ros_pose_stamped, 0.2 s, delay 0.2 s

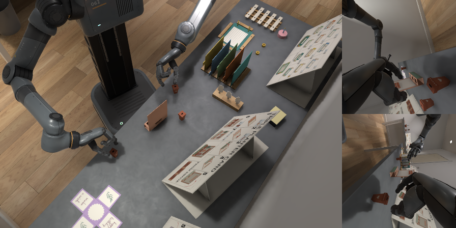R 571 -270 82, 63 36 -68, -35 92 16, 20, tips 17 21 124, 26 72 125, 6 44 75, -13 40 67. L 447 63 116, 80 -31 -51, 33 94 -6, 21, tips 17 -20 123, 26 -72 125, 6 -44 75, -13 -40 67. Camera 1075 -305 1195, -40 24 -88, 52 85 0
right_pose: {position: {x: 0.5709, y: -0.2704, z: 0.0815}, orientation: {x: -0.136, y: 0.908, z: 0.144, w: 0.370}}
right_gripper: {position: 0.0201}
right_thumb: {thumb_x: 0.0170, thumb_y: 0.0210, thumb_z: 0.1241}
right_index: {index_x: 0.0258, index_y: 0.0716, index_z: 0.1248}
right_middle: {middle_x: 0.0056, middle_y: 0.0436, middle_z: 0.0752}
right_ring: {ring_x: -0.0131, ring_y: 0.0400, ring_z: 0.0668}
left_pose: {position: {x: 0.4473, y: 0.0633, z: 0.1158}, orientation: {x: 0.129, y: 0.860, z: -0.107, w: 0.482}}
left_gripper: {position: 0.0208}
left_thumb: {thumb_x: 0.0167, thumb_y: -0.0204, thumb_z: 0.1234}
left_index: {index_x: 0.0258, index_y: -0.0717, index_z: 0.1248}
left_middle: {middle_x: 0.0056, middle_y: -0.0437, middle_z: 0.0749}
left_ring: {ring_x: -0.0131, ring_y: -0.0404, ring_z: 0.0668}

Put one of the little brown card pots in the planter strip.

right_pose: {position: {x: 0.5710, y: -0.2706, z: 0.0813}, orientation: {x: -0.136, y: 0.908, z: 0.144, w: 0.370}}
right_gripper: {position: 0.0200}
right_thumb: {thumb_x: 0.0171, thumb_y: 0.0208, thumb_z: 0.1241}
right_index: {index_x: 0.0262, index_y: 0.0712, index_z: 0.1249}
right_middle: {middle_x: 0.0056, middle_y: 0.0437, middle_z: 0.0754}
right_ring: {ring_x: -0.0131, ring_y: 0.0400, ring_z: 0.0669}
left_pose: {position: {x: 0.4395, y: 0.0970, z: 0.0813}, orientation: {x: 0.005, y: 0.916, z: -0.086, w: 0.392}}
left_gripper: {position: 0.0206}
left_thumb: {thumb_x: 0.0168, thumb_y: -0.0200, thumb_z: 0.1235}
left_index: {index_x: 0.0256, index_y: -0.0720, index_z: 0.1248}
left_middle: {middle_x: 0.0056, middle_y: -0.0437, middle_z: 0.0742}
left_ring: {ring_x: -0.0131, ring_y: -0.0404, ring_z: 0.0676}
